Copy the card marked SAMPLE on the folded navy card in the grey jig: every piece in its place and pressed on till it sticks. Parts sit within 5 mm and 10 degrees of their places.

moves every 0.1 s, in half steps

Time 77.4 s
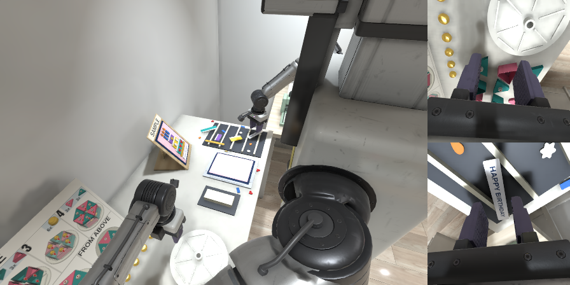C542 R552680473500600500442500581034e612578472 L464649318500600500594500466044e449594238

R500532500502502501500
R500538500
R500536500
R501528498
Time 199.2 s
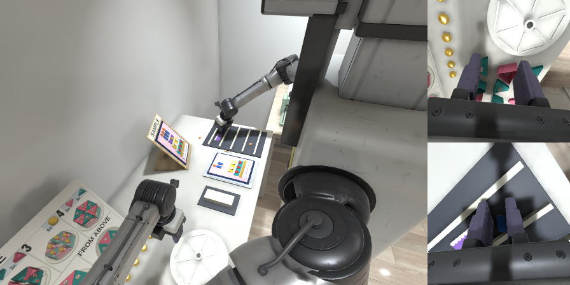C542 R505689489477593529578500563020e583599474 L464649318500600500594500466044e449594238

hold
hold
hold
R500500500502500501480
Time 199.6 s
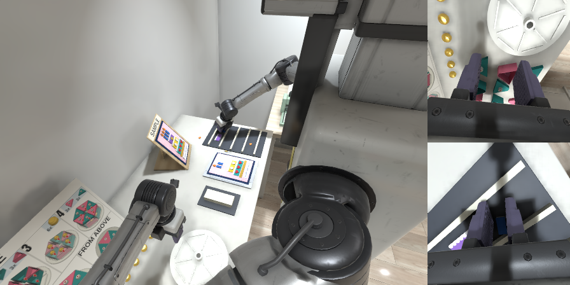C542 R505690489477593529578500563020e582599474 L464649318500600500594500466044e449594238

hold
R500500500500500500500
hold
hold
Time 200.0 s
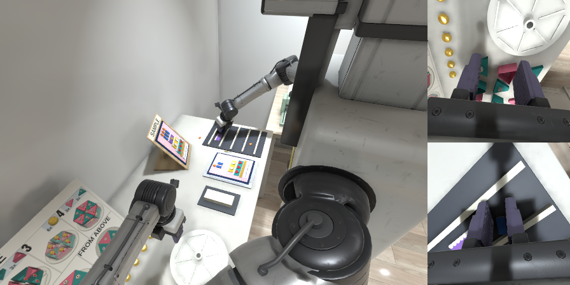C542 R505690489477593530578500563020e582599474 L464649318500600500594500466044e449594238

hold
hold
hold
hold
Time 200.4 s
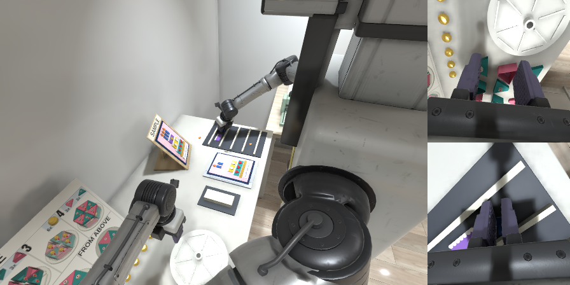C542 R505690489477593530578500563011e582599474 L464649318500600500594500466044e449594238

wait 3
R500490500
R501478498
R500460497
R499454489500496500500
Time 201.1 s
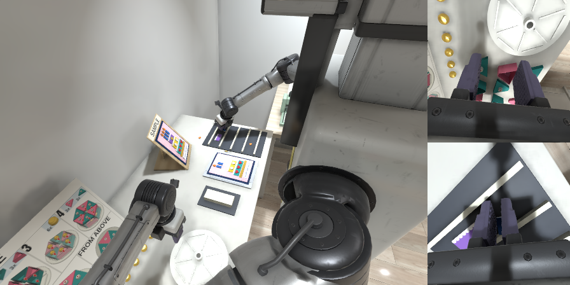C542 R505686489477593530578500563011e584597474 L464649318500600500594500466044e449594238

R496464466500490500500
R493480438500484500500
R490494407500478500500e494500501
R488498388500472500500
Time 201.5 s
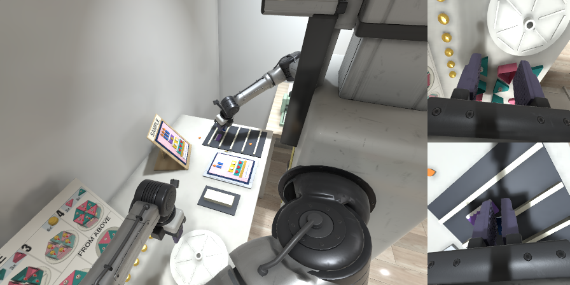C542 R504680477474593527571500570011e585595475 L464649318500600500594500466044e449594238

R487500376500468500500
R486502371498466499500
R486502371497468500500
R486502373498468499500e462528493
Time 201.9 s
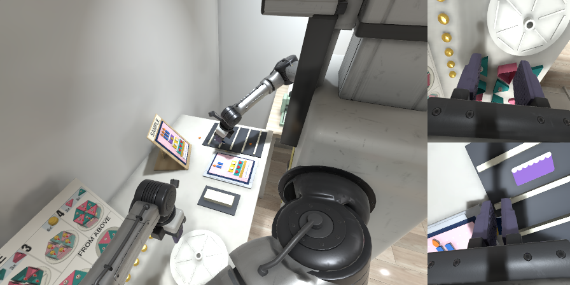C542 R501680451468593520553500585011e581600474 L464649318500600500594500466044e449594238

R489504383500470500500e458530489
R487508398500474500500e459532487
R494512428500482500500e469528488
R495512455500488500500
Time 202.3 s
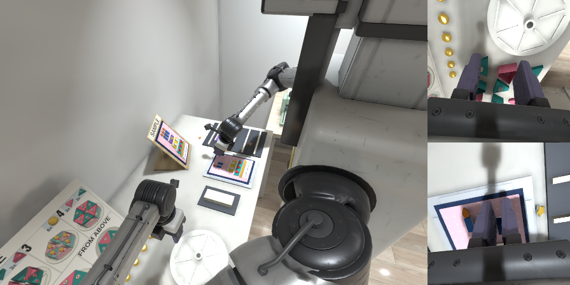C542 R499682430465593514537499593011e573606471 L464649318500600500594500466044e449594238

R498508480
hold
hold
hold
R502504501
